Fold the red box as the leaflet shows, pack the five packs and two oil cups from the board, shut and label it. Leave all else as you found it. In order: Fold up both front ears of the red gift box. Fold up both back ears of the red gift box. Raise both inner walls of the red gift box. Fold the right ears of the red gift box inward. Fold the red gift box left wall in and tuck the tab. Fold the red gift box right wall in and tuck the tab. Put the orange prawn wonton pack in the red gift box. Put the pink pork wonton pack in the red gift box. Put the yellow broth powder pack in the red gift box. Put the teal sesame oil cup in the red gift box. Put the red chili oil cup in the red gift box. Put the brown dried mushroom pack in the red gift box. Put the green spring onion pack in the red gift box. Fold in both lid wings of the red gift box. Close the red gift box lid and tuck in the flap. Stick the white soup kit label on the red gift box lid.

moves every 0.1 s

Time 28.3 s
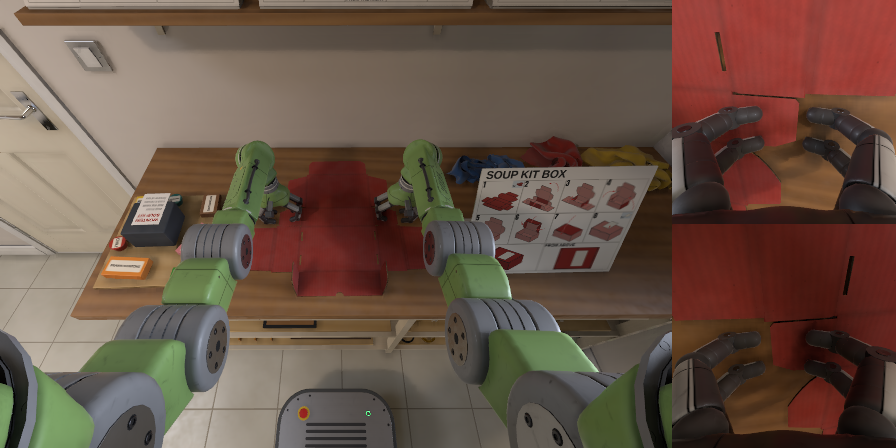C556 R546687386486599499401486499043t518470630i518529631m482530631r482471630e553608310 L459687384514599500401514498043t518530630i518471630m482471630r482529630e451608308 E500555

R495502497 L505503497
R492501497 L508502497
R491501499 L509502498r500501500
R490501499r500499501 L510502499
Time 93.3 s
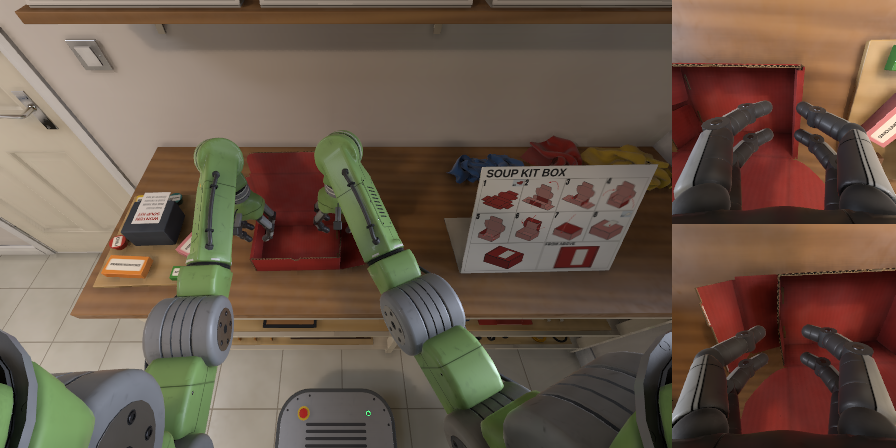C555 R502655357499600508400500499039t519472647i518528647m482528647r482472647e533608283 L450658352507600500400507499026t519521647i518479646m482479646r482521646e450607275 E500555

hold
hold
L511500503502499502500
L521503507504499504500
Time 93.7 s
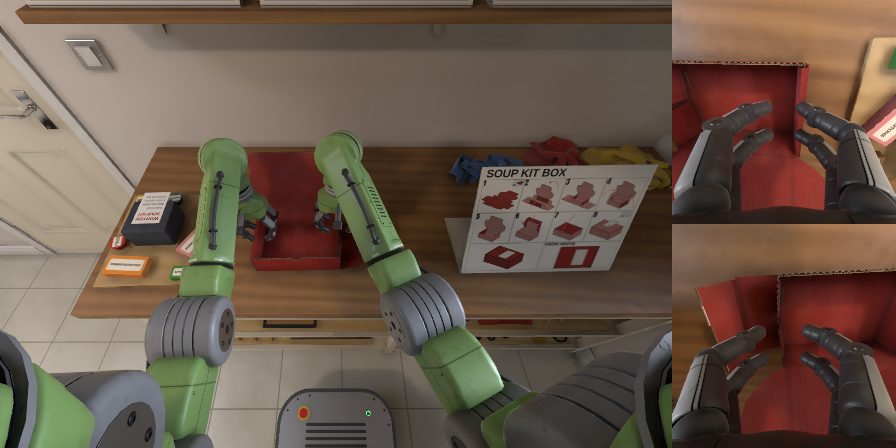C555 R502655357499600508400500499039t519472647i518528647m482528647r482472647e533608283 L451658353506600501400506498026t519521647i518479646m482479646r482521646e451607275 E500555

L530512509505499505500
L532522510505499504500
L525533506503499503500
L514539502
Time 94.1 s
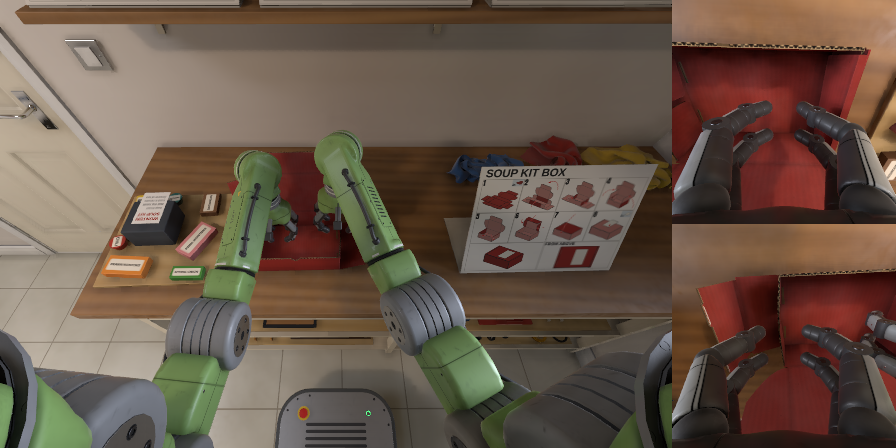C555 R502655357499600508400500499039t519472647i518528647m482528647r482472647e533608283 L462669357500600507400500497026t519521647i518479647m482479646r482521646e455612276 E500555

L505540499
L501537498
Re500499501 L500529499e500515499
L500521499
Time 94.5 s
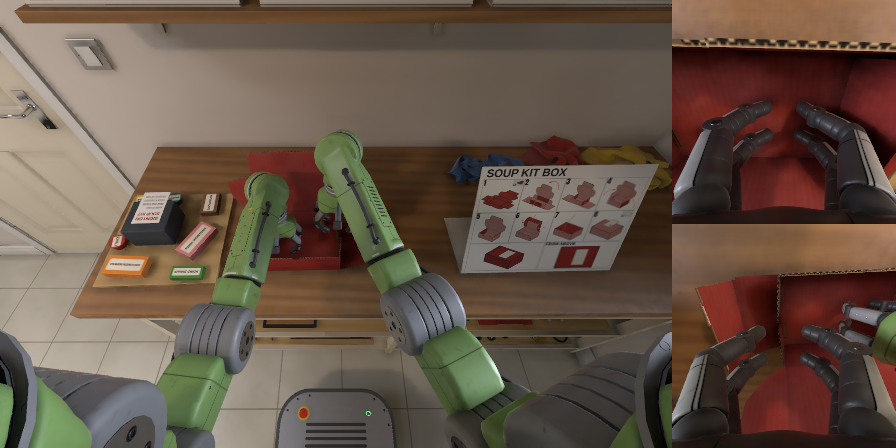C555 R502654357499600508400500499039t519472647i518528647m482528647r482472647e533607283 L463681357500600507400500497025t519520646i518479646m482479646r482521646e456617276 E500555

L500512499
L501514497
Lt499501501
Li500499501
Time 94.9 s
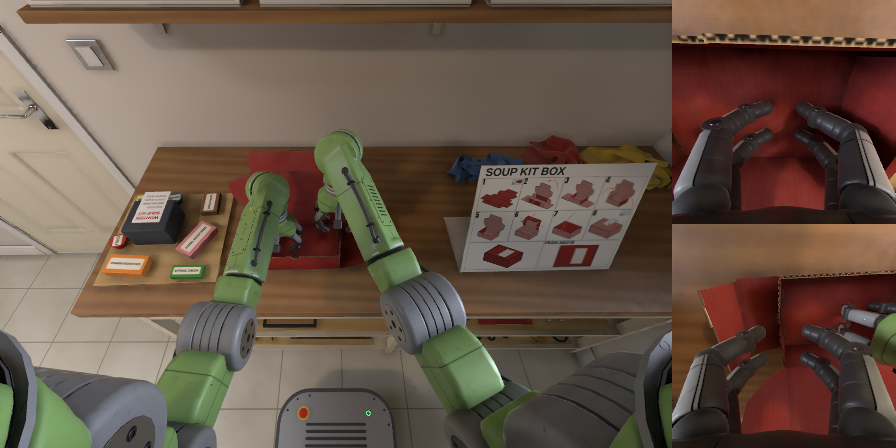C555 R502654358499600508400499499039t519472647i518528647m482528647r482472647e533607284 L463682359499600507400500497025t519521646i518480646m482479646r482521646e456618278 E500555

L500514497t499501501
Li500499502
R501499500t500497500i500503500m500503500r500497500
R507497498499500504500t500492500i500508500m500508500r500492500 Lt500499500i500501500m500503499r500496499
R516494496498500509500 Lt500495499i500507499m500508498r500491498
